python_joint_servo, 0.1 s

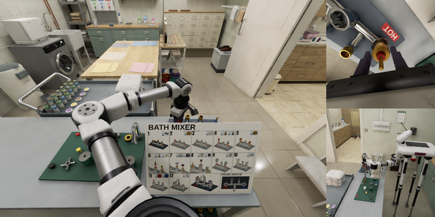R joints -43 96 90 105 84 89 63, 723 -86 947, -1 0 -100, -81 59 1, 48. Torso joints 663. Base. Camera 254 0 1462, 75 0 -66, 0 -100 0
arm.servo_j([-0.747, 1.668, 1.575, 1.839, 1.472, 1.545, 1.107])
arm.gripper.move(0.048)
torso.move(0.663)
base.move(0.000, 0.000, 0.000)

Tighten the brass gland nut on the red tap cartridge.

arm.servo_j([-0.745, 1.687, 1.590, 1.837, 1.457, 1.527, 0.564])
